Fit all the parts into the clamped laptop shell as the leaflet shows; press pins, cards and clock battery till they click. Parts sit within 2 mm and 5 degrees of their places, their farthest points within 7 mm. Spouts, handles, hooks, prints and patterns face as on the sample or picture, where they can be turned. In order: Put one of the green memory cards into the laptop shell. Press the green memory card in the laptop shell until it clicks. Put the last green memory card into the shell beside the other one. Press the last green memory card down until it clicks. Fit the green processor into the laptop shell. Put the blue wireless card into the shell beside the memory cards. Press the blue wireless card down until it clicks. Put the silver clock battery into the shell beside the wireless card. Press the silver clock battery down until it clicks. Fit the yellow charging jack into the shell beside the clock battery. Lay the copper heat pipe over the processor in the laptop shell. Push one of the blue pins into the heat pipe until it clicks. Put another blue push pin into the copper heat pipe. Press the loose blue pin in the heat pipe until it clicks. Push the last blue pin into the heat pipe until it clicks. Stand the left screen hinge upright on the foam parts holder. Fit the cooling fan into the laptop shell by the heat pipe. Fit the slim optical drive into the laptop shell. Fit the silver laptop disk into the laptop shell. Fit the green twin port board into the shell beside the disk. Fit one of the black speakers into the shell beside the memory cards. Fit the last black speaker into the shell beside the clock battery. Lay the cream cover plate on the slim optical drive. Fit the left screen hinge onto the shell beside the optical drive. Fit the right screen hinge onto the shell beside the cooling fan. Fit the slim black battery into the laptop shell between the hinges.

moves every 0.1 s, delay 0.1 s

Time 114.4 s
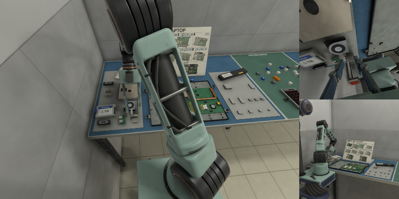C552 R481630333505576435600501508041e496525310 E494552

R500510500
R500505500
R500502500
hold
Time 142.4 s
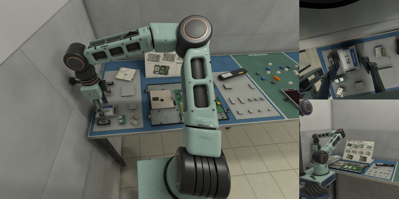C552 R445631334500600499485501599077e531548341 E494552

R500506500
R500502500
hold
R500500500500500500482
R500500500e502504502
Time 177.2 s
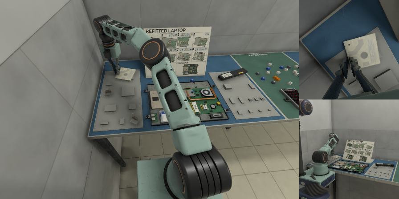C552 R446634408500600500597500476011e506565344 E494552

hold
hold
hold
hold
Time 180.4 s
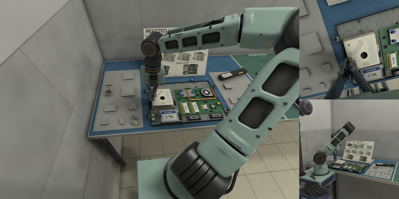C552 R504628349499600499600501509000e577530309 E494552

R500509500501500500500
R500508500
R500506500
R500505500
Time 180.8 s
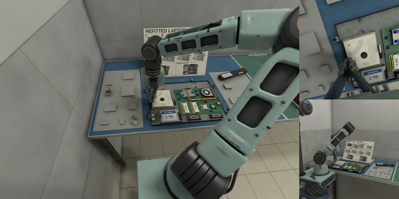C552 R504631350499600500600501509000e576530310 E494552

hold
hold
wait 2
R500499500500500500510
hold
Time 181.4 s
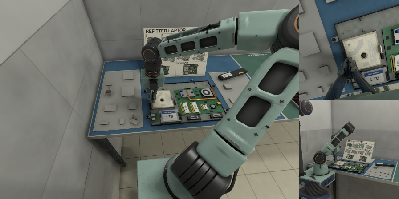C552 R504632350499600500600501509000e576530310 E494552

R500498500
R500492500
R499486498500501500500e501497495
R492482489500507500500e496491491
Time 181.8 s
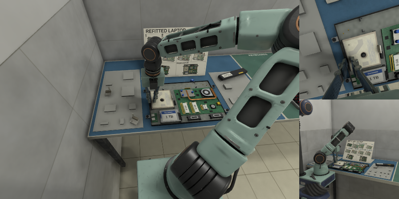C552 R503630350499600500600501509016e576529309 E494552

R485480480500512500506
R480483474500515500500
R478486473499517500508
R478489473499517500500
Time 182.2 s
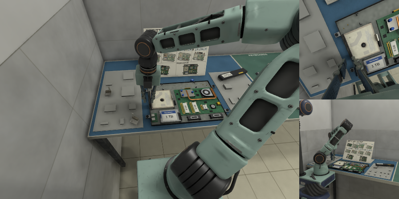C552 R497622341499600500600501490024e570521302 E494552

R478490473499517500509e482485487
R479490473499516500500e483487488
R481493476499515501505
R485499481499512501500
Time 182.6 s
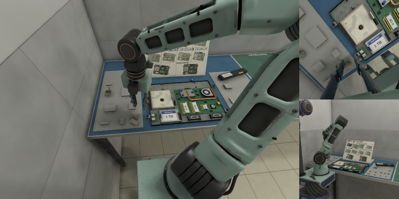C552 R488617330500600500595500468037e563516298 E494552

R488504486499509500500
R493507492
R498507497500501501500
R501505500500500501500
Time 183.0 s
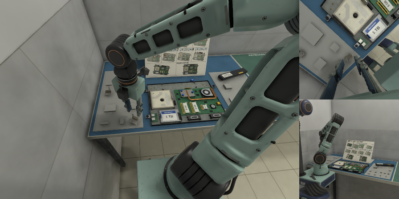C552 R483619323500600499589500455040e557512294 E494552

hold
hold
hold
R499506501
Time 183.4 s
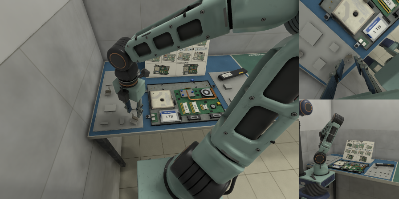C552 R483620324499600499589500455040e557512295 E494552

R499512501
R499517500
R500519500
R500517500e494501507
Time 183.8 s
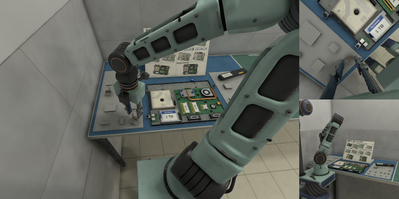C552 R483624324499600499589500455040e555512296 E494552

R500514500e496501507
R500509500e497501504
R500505500e498500501
Re499500500
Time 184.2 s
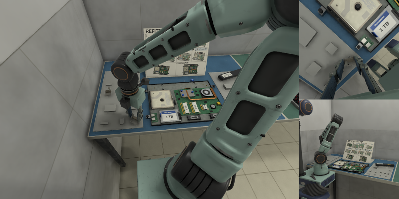C552 R483631324499600499589500455040e552513299 E494552

hold
R500500500500501500482
hold
hold
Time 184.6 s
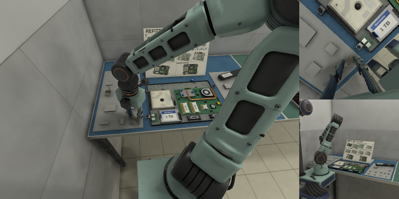C552 R483631324499600499589500455040e552512299 E494552

hold
hold
hold
R500498501
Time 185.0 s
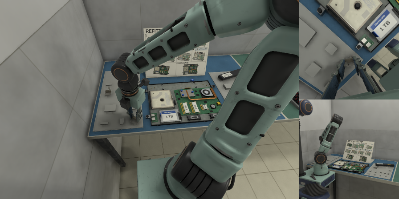C552 R483631324499600499589500455030e552512299 E494552

R501493503500499500500
R503488507500497500500
R509488521500494500500
R514491536500490500500e519513516
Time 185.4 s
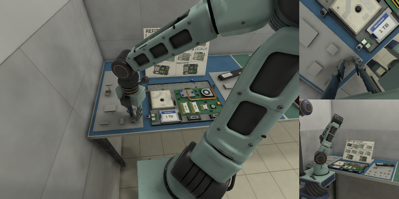C552 R484628326499600499591500458030e555513299 E494552

R517495545500487500500e521518523
R518497547500486500500e518519523
R519498547501487500500e515519521
R519498548501487499500e513520520
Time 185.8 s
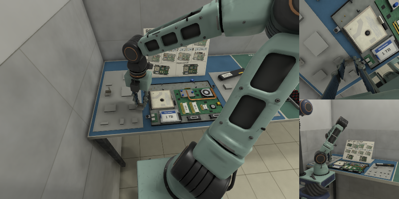C552 R491626346498600498597501476030e564522309 E494552

R518498547501486499500e511521520
R518498546501486500500e509521520
R517499544501487500500e507519518
R516501542501488500500e505519518
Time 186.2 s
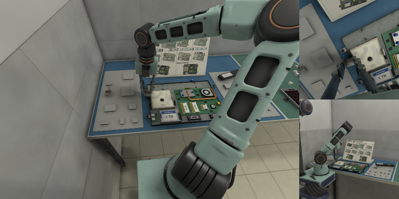C552 R498625364499600498600501493030e568529316 E494552

R512505533501491500500e503517515
R509508524501493500500
R504509512
R501508504
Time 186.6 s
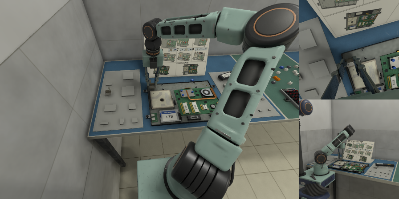C552 R504628379499600498600502508030e569537323 E494552

R500505500
hold
hold
hold
hold
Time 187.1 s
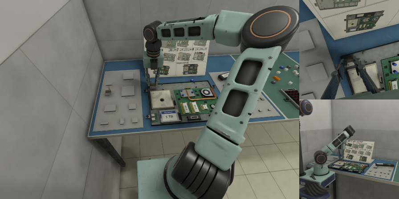C552 R504630380499600499600501509030e569538324 E494552

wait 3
R499502500500499499500
R498505500
R498506500
R500505500
R500505500
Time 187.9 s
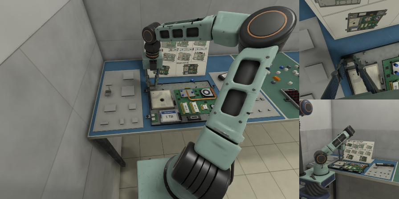C552 R504632380500600499600500510030e568539325 E494552

R500504500
R500502499
hold
hold
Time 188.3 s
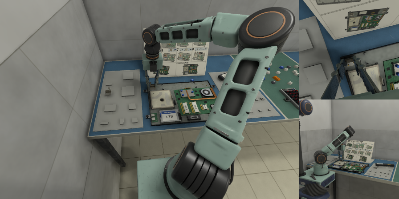C552 R504633380500600499600501510030e568539325 E494552

R500500499
R499499499500499500510
R499499499500499500505
R499499499500500500500
R500499500
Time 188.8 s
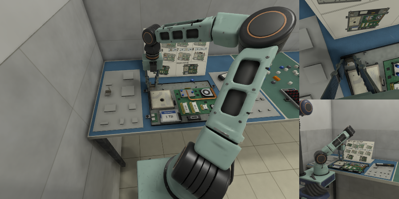C552 R504633379500600499599501511035e568539325 E494552

R500498501
R500492500
R499484500e500496497
R495472499e497492495
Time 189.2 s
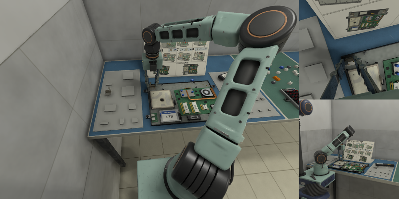C552 R504631379500600499599501510035e568538324 E494552

R487466498e491489495
R471475494e481492503
R456488492e473496510
R449495491e467499514
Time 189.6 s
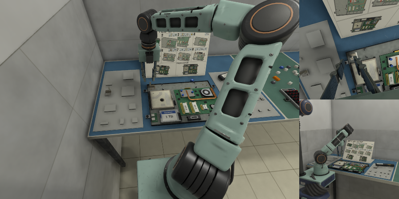C552 R495619378499600499599501510035e561534325 E494552

R448497490500501500503e466501514
R449497491e466502513
R450497491e465503512
R449497490e464505511
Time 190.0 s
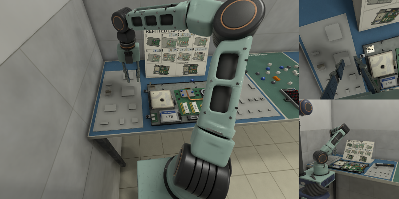C552 R475618374500600499600500509038e549535329 E494552

R449498490e463506509
R451498491e463507507
R454499491e464508506
R463503493500501501500
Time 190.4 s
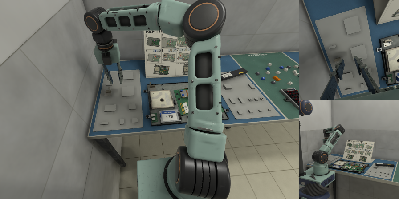C552 R451616369501600498600500510038e528538334 E494552

R473508495
R486510498
R496509500
R501506501
